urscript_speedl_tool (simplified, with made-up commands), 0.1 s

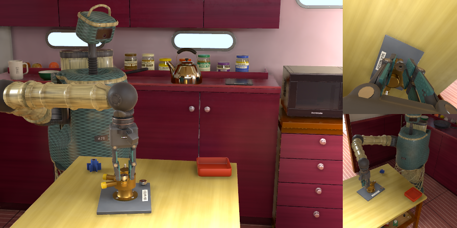R -141 496 1251, 0 100 0, -98 0 -19, 28. Base. Camera 610, 0 24 97, 100 0 0

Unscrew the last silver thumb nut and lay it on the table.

speedl(in_tool([0.002, 0.001, -0.009, -0.01, 0.00, 1.93]), a=5)
rq_move(192)
set_base([0.000, 0.000, 0.00])
